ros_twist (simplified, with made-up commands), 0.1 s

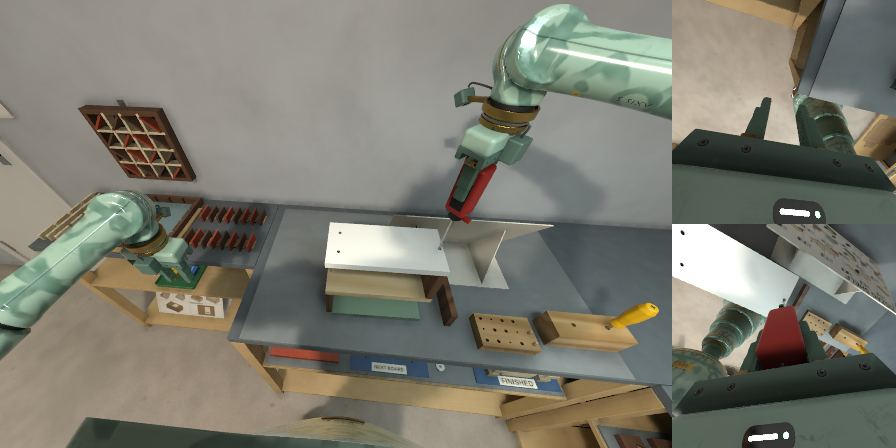R 483 -211 460, 1 0 -100, 64 -77 1, 42. L 385 404 237, 1 0 -100, 0 -100 0, 36. Base. Head 5 46. Camera 104 7 735, 70 6 -72, 8 -100 0

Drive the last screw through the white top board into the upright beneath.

right_twist: {linear: {x: 0.005, y: 0.003, z: -0.007}, angular: {x: 0.00, y: 0.00, z: 0.00}}
right_gripper: {position: 0.032}
left_twist: {linear: {x: 0.000, y: 0.000, z: 0.000}, angular: {x: 0.00, y: 0.00, z: 0.00}}
left_gripper: {position: 0.036}
cmd_vel: {linear: {x: 0.000, y: 0.000}, angular: {z: 0.00}}
head: {pan: 0.00, tilt: 0.00}
